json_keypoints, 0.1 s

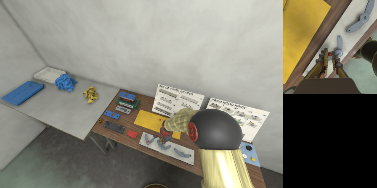R 395 298 71, 2 -1 -100, -59 -81 -1, 11. Base. Camera 39 244 975, 54 41 -73, 61 -79 0
{"arm": {"points": [392.9, 298.3, 191.1, 404.1, 310.2, 71.2, 385.9, 285.1, 71.0]}, "base": [0.0, 0.0, 0.000]}

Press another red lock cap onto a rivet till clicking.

{"arm": {"points": [371.0, 277.9, 187.6, 378.3, 284.4, 67.6, 366.0, 268.4, 67.7]}, "base": [0.2, 0.1, 0.000]}
